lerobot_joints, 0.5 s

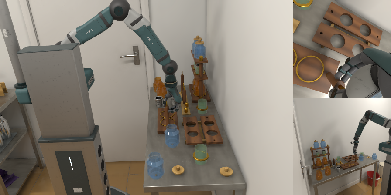R joints 88 52 98 29 21, 107 -476 158, 19 56 -81, -25 -77 -59, 23, tips 17 28 124, 24 64 124, 6 69 125. Torso joints 781. Base. Camera -1188 -505 847, 90 9 -43, 6 -99 -9
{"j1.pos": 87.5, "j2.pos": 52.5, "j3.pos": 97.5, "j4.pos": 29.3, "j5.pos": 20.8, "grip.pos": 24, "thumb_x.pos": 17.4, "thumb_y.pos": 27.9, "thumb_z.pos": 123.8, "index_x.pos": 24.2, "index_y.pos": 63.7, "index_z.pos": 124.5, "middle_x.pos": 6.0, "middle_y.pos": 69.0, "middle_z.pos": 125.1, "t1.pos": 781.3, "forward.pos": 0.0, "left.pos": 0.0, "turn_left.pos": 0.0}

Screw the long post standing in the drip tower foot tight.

{"j1.pos": 89.1, "j2.pos": 49.1, "j3.pos": 106.2, "j4.pos": 24.5, "j5.pos": 84.1, "grip.pos": 9, "thumb_x.pos": 14.7, "thumb_y.pos": 40.4, "thumb_z.pos": 120.6, "index_x.pos": 23.0, "index_y.pos": 59.1, "index_z.pos": 123.6, "middle_x.pos": 6.1, "middle_y.pos": 61.8, "middle_z.pos": 122.5, "t1.pos": 781.1, "forward.pos": 0.0, "left.pos": 0.0, "turn_left.pos": 0.0}
